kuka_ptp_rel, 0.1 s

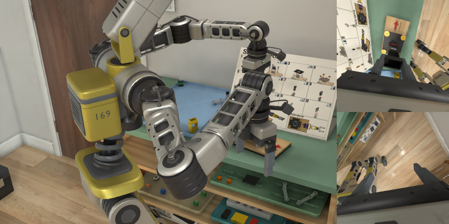R joints 97 110 -74 134 -75 108 -155, 220 -409 249, 0 0 -100, 0 -100 0, 110. L joints 99 1 -91 59 -82 94 -11, 512 -26 228, 0 0 -100, -93 -36 0, 42. Torso joints 414. Base. Camera -348 -1146 876, 37 81 -46, 89 -44 -6

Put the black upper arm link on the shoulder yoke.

L: PTP_REL {A1 -0.25, A2 0.03, A3 -0.12, A4 0.11, A5 -0.14, A6 -0.24, A7 0.05}
L: GRIP(31.1)
